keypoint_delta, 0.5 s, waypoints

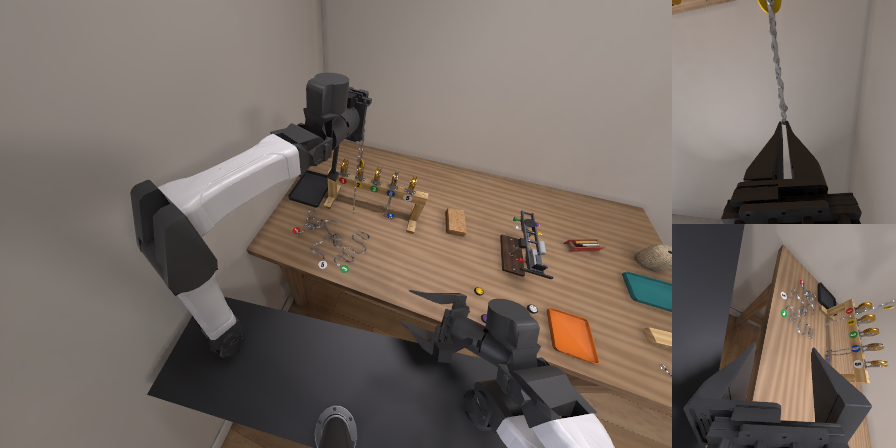R 173 537 150, -57 54 61, 25 -60 76, 75. L 65 306 543, 47 11 88, -88 0 47, 6. Camera 1497, 0 81 59, 100 0 0

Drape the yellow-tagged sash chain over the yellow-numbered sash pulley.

R500500500 L500500500505500497495500503
